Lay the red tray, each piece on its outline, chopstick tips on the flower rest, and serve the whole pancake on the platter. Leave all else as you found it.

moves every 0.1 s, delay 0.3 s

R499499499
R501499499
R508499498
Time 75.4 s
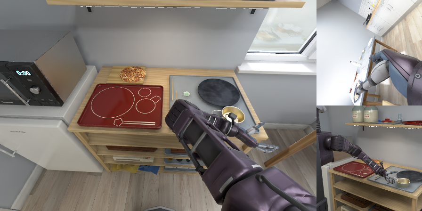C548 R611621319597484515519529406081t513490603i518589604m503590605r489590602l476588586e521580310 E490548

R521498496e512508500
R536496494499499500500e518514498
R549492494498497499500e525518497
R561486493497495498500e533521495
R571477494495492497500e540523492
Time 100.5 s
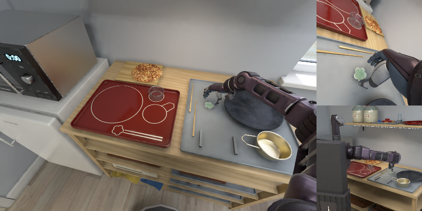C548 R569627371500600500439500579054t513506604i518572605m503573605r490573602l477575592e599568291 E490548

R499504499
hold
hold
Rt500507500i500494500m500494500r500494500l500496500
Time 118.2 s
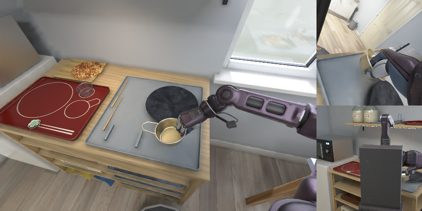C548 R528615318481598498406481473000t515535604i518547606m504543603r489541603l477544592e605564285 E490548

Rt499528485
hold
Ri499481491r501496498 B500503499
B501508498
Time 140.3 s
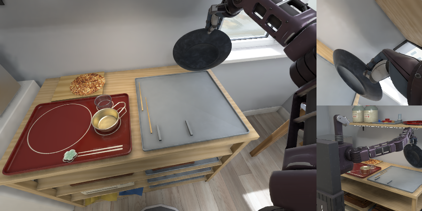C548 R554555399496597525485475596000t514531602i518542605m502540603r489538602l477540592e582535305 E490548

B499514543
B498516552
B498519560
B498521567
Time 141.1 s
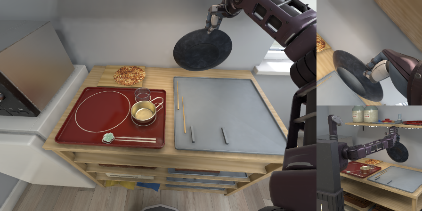C548 R554555399496597525484474595000t514530603i518542605m502540603r490537602l477540592e586536303 E490548

R499496497 B496524577
B497523573
Rt498531483i497474484m502492495 B497522569
B498520563
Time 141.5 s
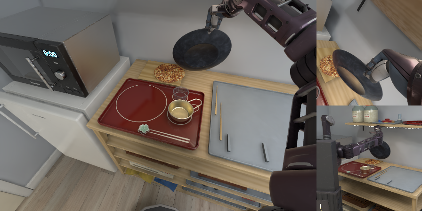C548 R554555399496597525484474595000t514530603i518542605m502540603r490538602l477540592e586536303 E490548

B498517556
Rm500495497 B498515547
B499512537
B500509527
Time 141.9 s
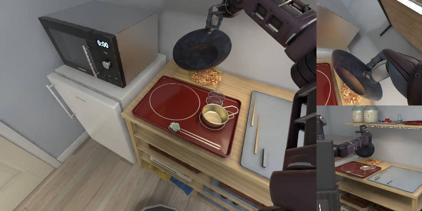C548 R554555399496597525484474595000t514530603i518542605m504540603r489538602l477540592e586536303 E490548

Rm501493496 B500505516
Rm502492495
hold
Ri497474484m502491494
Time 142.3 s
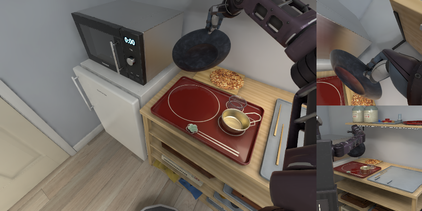C548 R554555399496597525484474595000t513530603i518541605m502540603r489538602l477540592e584536304 E490548

hold
Rm502492495
Rm500495497
hold
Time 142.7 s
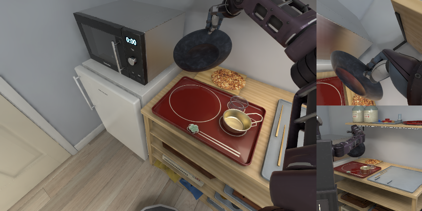C548 R554555399496597525484474595000t513530603i518541605m503540603r489538602l477540592e582536305 E490548

Rm501493496
hold
hold
R490496503501502500500
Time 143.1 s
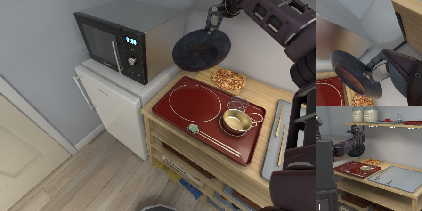C548 R554555399496597525484474595000t513530603i518541605m503540604r489538602l477540592e583536305 E490548

R482498508501503500500
R485509505
R493520499
R500527495500501500500
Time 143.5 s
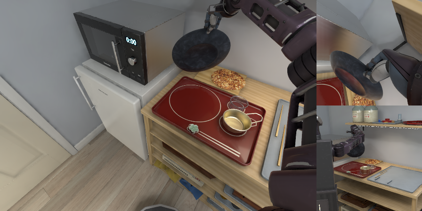C548 R551555401496597525485474596000t513529603i518541605m503540604r489538602l477540592e581535306 E490548

R502527493
R500527492
R500525489
R501520478503500500500
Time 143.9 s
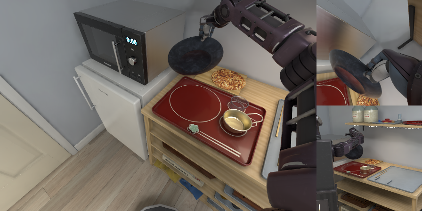C548 R549566401496597525487475596000t513529603i518541605m503540604r489538602l477540592e581540307 E490548

R504516467505500500500e532506477
R506516462506500501500
R506518462506500501500
R505521462507500501500
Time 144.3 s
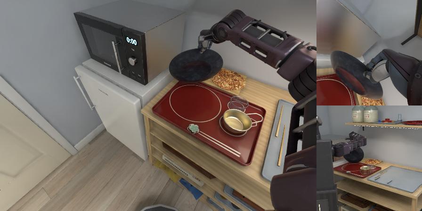C548 R550575393497596528487472595000t513529603i517541605m503540604r489538602l477540592e591545301 E490548

R505523463508500501500i497476485l501498499
R506525465508500501500
R506526467508500501500
R505528469508500501500t500534481i497478486m501495496l500499500
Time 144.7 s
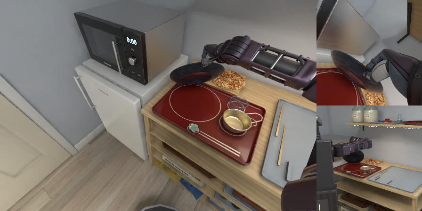C548 R552582381495593537487463592000t512528603i517539604m503539604r489539602l477540592e600548293 E490548

R504530471508500501500
R504532472507501501500i498480487m500497497
R504534474506501501500i498480488m499501501
R503535477505500502500t502536480i498481488
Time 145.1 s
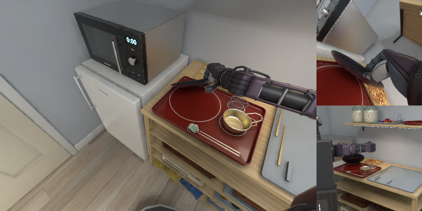C548 R554593368494588548487452587000t511527604i517538604m505539603r489539602l477539592e608555282 E490548

R502535480504500502500m500498499r503490494
R501532483504500501500t503536480m500496498
R500528486
R500523490501500501500t503536480m500498499r503493496l500499499e498505502
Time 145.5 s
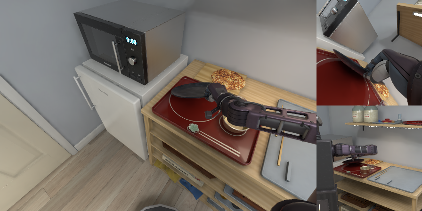C548 R555607358493583555488444582000t510527604i517537604m504540603r489539602l477540592e611560275 E490548

R500519492m500499499
R499518495501500500500
R499519496r501494496
R498519496
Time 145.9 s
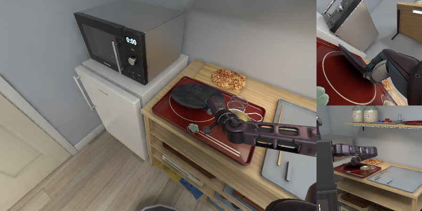C548 R556618353491581558489441580000t511526604i517538604m504538603r490537601l478538591e611564274 E490548

R498519497
R499518497t504537479r499496496
R499517497
R499511498
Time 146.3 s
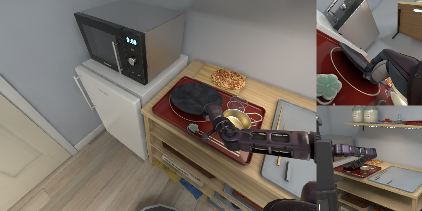C548 R556626351492580560489439579000t511526604i517538604m504539603r492538601l478538591e609567276 E490548

R499504499i498481489r500496497
hold
Rt504539479r501497498
hold
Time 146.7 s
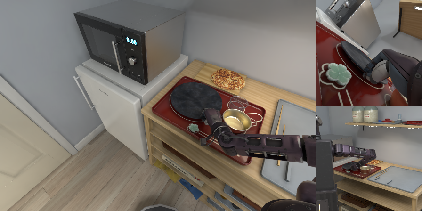C548 R556631350492579560489439578002t511525604i517538604m504540603r490539600l478538591e608571277 E490548

R499501500497500499500t501522492i499490495m500498499r500499499
Rt499500500i500499500m500499500r499500500
R499500500t500498500i500502500m500502500r499502500l500502500
Rt500497499i500504500m500505500r500505501l500504500
Rt500494499i500515500m500512501r500512501l499513501
Rt501496500i501520500m500512502l498518501
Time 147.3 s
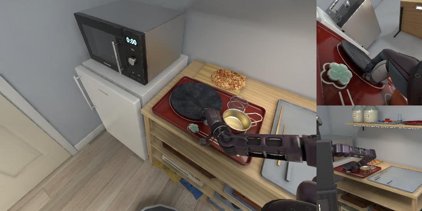C548 R555632350492580560489440579004t512523604i517539604m505541603r490539600l478538591e608571277 E490548

Rt501498500i500515498m499509502r500510501l499514501
Rt501500501i500508500m499505501r500507501l500508500
R500500494i500501501
R501500485t501501501i500499501
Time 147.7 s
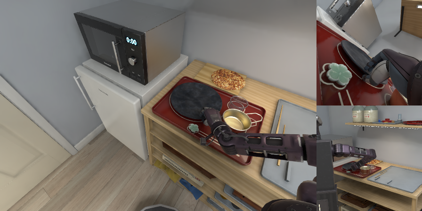C548 R555632350492581558489441580018t512519604i517549605m505550604r490549601l477549592e608570277 E490548

R502492480l500501500
R502478481
R502468485t500502500
R501464490
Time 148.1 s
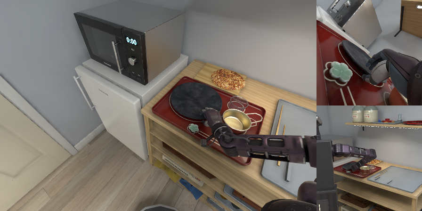C548 R556632347492581558489441580022t513521604i517556605m504555605r490555602l477557592e609570275 E490548

R500466494t500502500
R499474495
R499483497
R499492499
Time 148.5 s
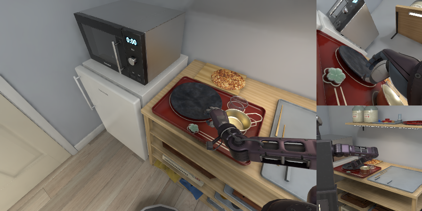C548 R557620341492581558489441580021t513522605i517556605m504555605r490556602l477558592e613563269 E490548

hold
hold
hold
Ri500502501
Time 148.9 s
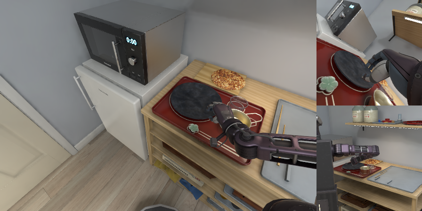C548 R557613340492581558489441580020t513523605i517556605m504555605r490556602l477558592e615559266 E490548

Rt499493501i499510502m500494497r500496498l500499500
Rt499481502i498522502m501483480r501484487l503489496
Rt500471500i496528499m501481466r502478472l505478483
Rt500473497i496523496m502488465r502483463l506476467
Rm501498480r501492470l501486467
Rt500492498m500499491r500500481l501496477
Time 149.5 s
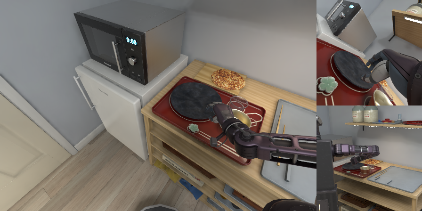C548 R557613340492581558489441580033t512511607i516571608m504543594r490545594l479552590e615559266 E490548

Rm500500496
Rm500500496l501500495
Rr500500498l500501497
B503497500
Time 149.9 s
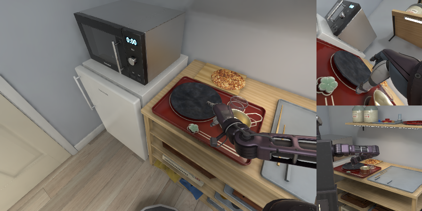C548 R557613340492581558489441580058t512490603i513585605m505536566r492533560l482532556e615559266 E490548

B511488501
B521476502
B530467502
B535462502
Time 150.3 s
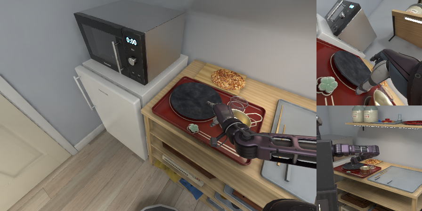C548 R557613340492581558489441580059t513489603i513585605m505536562r491534556l482533551e615559266 E490548

B534462502
R498499499 B528468502
B520478502
B509491501
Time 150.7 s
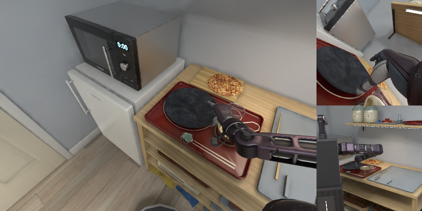C548 R557613340492581558489441580059t513489603i513585605m505536562r491534555l482533550e615559266 E490548

hold
hold
hold
hold
